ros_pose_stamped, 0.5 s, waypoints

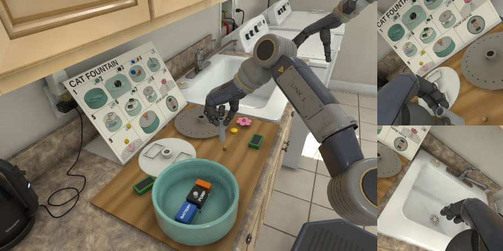R 404 -49 1145, 0 0 -100, 100 0 0, 96, tips 15 -12 123, 21 106 124, 4 106 125, -13 107 122, -28 104 102. L 493 354 1065, 0 0 -100, -96 -27 0, 9, tips 16 -36 124, 24 -61 125, 6 -59 125, -10 -40 59, -21 -40 53. Base. Camera 198 817 1441, 55 -60 -58, -77 -64 -6
right_pose: {position: {x: 0.4043, y: -0.0489, z: 1.1451}, orientation: {x: 0.707, y: 0.707, z: 0.001, w: 0.000}}
right_gripper: {position: 0.0960}
right_thumb: {thumb_x: 0.0149, thumb_y: -0.0120, thumb_z: 0.1231}
right_index: {index_x: 0.0211, index_y: 0.1057, index_z: 0.1242}
right_middle: {middle_x: 0.0039, middle_y: 0.1063, middle_z: 0.1253}
right_ring: {ring_x: -0.0125, ring_y: 0.1067, ring_z: 0.1216}
right_little: {little_x: -0.0282, little_y: 0.1044, little_z: 0.1022}
left_pose: {position: {x: 0.4935, y: 0.3536, z: 1.0648}, orientation: {x: -0.798, y: 0.603, z: 0.001, w: 0.001}}
left_gripper: {position: 0.0090}
left_thumb: {thumb_x: 0.0156, thumb_y: -0.0364, thumb_z: 0.1238}
left_index: {index_x: 0.0242, index_y: -0.0615, index_z: 0.1254}
left_middle: {middle_x: 0.0064, middle_y: -0.0593, middle_z: 0.1253}
left_ring: {ring_x: -0.0095, ring_y: -0.0399, ring_z: 0.0587}
left_little: {little_x: -0.0211, little_y: -0.0399, little_z: 0.0528}
base: {forward: 0.0000, left: 0.0000, turn_left: 0.000}

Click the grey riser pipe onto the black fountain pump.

right_pose: {position: {x: 0.4040, y: -0.0489, z: 1.1454}, orientation: {x: 0.707, y: 0.708, z: -0.002, w: 0.000}}
left_pose: {position: {x: 0.4645, y: 0.4635, z: 1.0859}, orientation: {x: -0.868, y: 0.496, z: 0.001, w: 0.000}}
left_gripper: {position: 0.0000}
left_thumb: {thumb_x: 0.0165, thumb_y: -0.0498, thumb_z: 0.1194}
left_index: {index_x: 0.0226, index_y: -0.0534, index_z: 0.1229}
left_middle: {middle_x: 0.0061, middle_y: -0.0522, middle_z: 0.1221}
left_ring: {ring_x: -0.0104, ring_y: -0.0415, ring_z: 0.0568}
left_little: {little_x: -0.0212, little_y: -0.0411, little_z: 0.0513}
base: {forward: -0.0005, left: 0.0000, turn_left: 0.000}
